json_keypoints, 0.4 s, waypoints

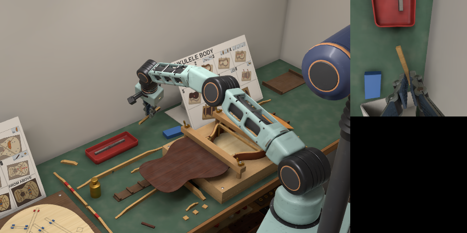R 732 -363 43, 21 -35 -91, 96 -10 26, 7. Base. Camera -154 1111 1216, 38 -73 -57, -88 -47 1
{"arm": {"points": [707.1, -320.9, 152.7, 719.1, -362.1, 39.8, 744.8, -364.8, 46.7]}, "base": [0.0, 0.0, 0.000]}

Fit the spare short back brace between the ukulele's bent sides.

{"arm": {"points": [648.1, -330.1, 214.3, 652.6, -351.2, 95.8, 669.7, -360.8, 99.8]}, "base": [-0.2, -0.1, 0.000]}
